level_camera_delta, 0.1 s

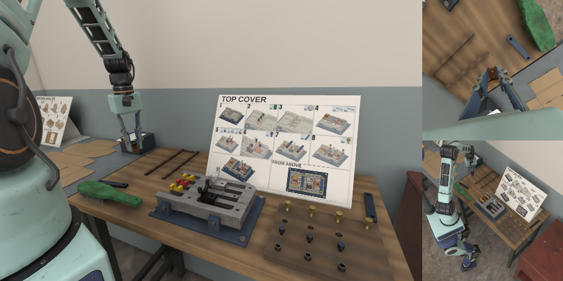R -295 260 722, 0 100 0, -77 0 -64, 24. Base. Camera 360, -2 34 94, 100 6 0

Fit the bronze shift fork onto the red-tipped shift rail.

R540465469499494500488 B500500500
